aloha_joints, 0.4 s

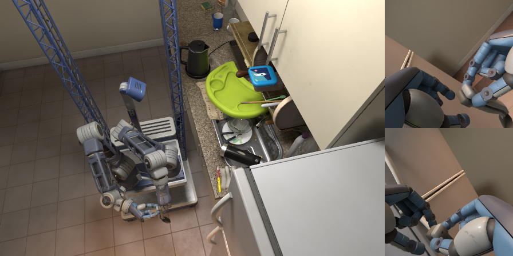R joints -49 -14 -43 124 -77 -50 139, 578 46 1087, -4 100 -6, 99 5 12, 7, tips 12 25 104, 13 52 106, 5 38 53, -9 36 47. L joints 74 -35 41 97 -134 -65 152, 575 79 1095, 20 0 -98, -98 -6 -20, 16, tips 12 -20 104, 13 -59 105, 6 -37 63, -8 -33 56. Torso joints 271. Camera 938 139 2238, -53 11 -84, 22 98 -1
[1.288, -0.613, 0.718, 1.701, -2.338, -1.137, 2.651, 0.19, 0.012, -0.020, 0.104, 0.013, -0.059, 0.105, 0.006, -0.037, 0.063, -0.008, -0.033, 0.056, -0.862, -0.253, -0.757, 2.169, -1.344, -0.868, 2.432, 0.09, 0.012, 0.025, 0.104, 0.013, 0.052, 0.106, 0.005, 0.038, 0.053, -0.009, 0.036, 0.047, 0.271]

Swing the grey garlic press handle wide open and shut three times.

[1.296, -0.627, 0.739, 1.681, -2.337, -1.147, 2.681, 0.19, 0.012, -0.019, 0.104, 0.013, -0.059, 0.105, 0.006, -0.037, 0.063, -0.009, -0.033, 0.056, -0.862, -0.253, -0.757, 2.169, -1.344, -0.868, 2.432, 0.00, 0.015, 0.050, 0.094, 0.019, 0.024, 0.093, 0.005, 0.037, 0.053, -0.009, 0.036, 0.047, 0.271]
